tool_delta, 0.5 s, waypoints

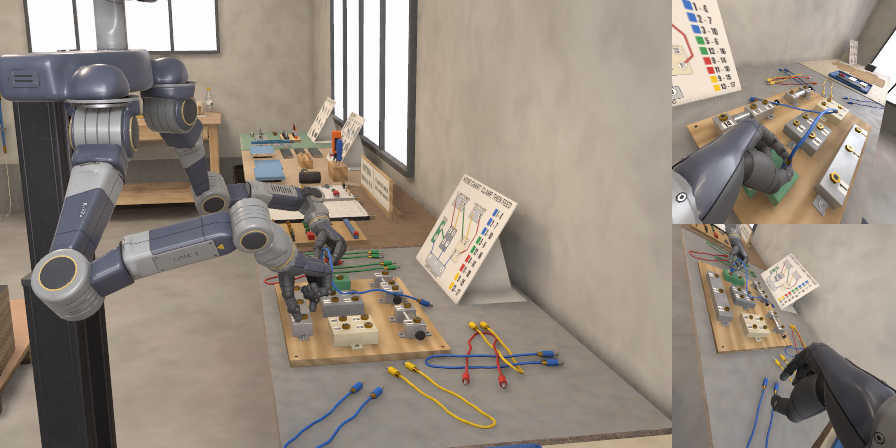R -60 481 1268, 9 99 11, 63 -14 76, 13, tips 15 27 125, 15 66 125, 6 44 74, -10 40 66, -21 39 60. L -40 586 1866, -32 66 -68, -93 -6 37, 1, tips 12 -35 124, 16 -58 125, 6 -45 63, -10 -43 56, -22 -42 51. Base. Camera 1524, 0 25 97, 100 1 0

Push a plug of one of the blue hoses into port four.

R500500500500500500501t500500500i500501500m500500500r500500500l501500500 L491501508500500500499t505468485i506533482m500500500r500500500l500500500 B500500500
